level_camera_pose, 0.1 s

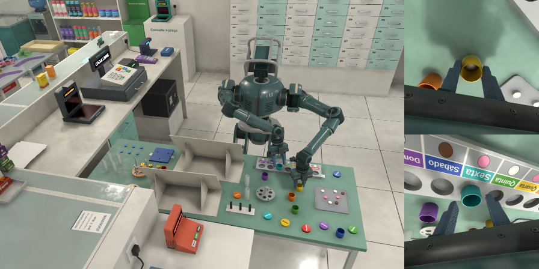R 390 1281 1400, 9 93 -36, 97 1 26, 50. L 470 1303 1235, 1 100 0, 98 -1 19, 37. Base. Camera 1335, -3 60 80, 100 6 0
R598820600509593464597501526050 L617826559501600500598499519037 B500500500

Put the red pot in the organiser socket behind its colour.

R593809601505594465598501518058 L617821559501600500598499519031
